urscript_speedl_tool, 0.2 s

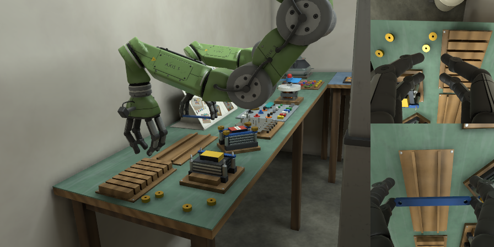R 31 350 1306, 0 100 0, 87 0 -50, 117, tips 18 -67 147, 18 67 147, -18 71 144, -18 -70 144. L -128 311 850, 1 100 0, -86 1 50, 25, tips 18 21 147, 18 -21 147, -18 -21 147, -18 21 147. Base. Camera 464, -2 28 96, 100 7 0

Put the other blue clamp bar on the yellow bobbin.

speedl(in_tool([-0.180, 0.113, -0.016, 0.00, 0.00, 0.00]), a=5) # right
rq_move(6) # right
set_thumb([0.000, -0.018, 0.000]) # right
set_index([0.000, 0.016, 0.001]) # right
set_middle([0.000, 0.012, 0.007]) # right
set_ring([0.000, -0.010, 0.010]) # right
speedl(in_tool([0.000, 0.000, 0.000, 0.00, 0.00, 0.00]), a=5) # left
rq_move(204) # left
set_thumb([0.000, 0.000, 0.000]) # left
set_index([0.000, 0.000, 0.000]) # left
set_middle([0.000, 0.000, 0.000]) # left
set_ring([0.000, 0.000, 0.000]) # left
set_base([0.000, 0.000, 0.00])
